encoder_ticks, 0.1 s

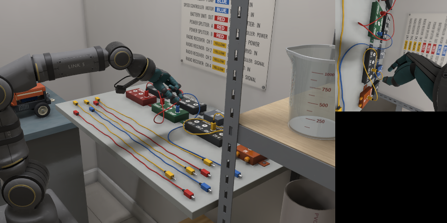R joints 30 -16 16 102 6 36 -61, 486 -99 139, 38 -62 -69, 86 51 2, 10, tips 12 23 105, 13 55 105, 5 36 62. Torso joints 323. Base. Camera -134 -864 511, 56 73 -39, 80 -61 0
2390,1865,2231,3210,2121,2459,1348,10,12,23,105,13,55,105,5,36,62,323,0,0,2048

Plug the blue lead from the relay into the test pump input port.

2426,1890,2164,3200,2111,2453,1328,10,12,24,105,13,56,105,5,37,62,323,0,0,2048
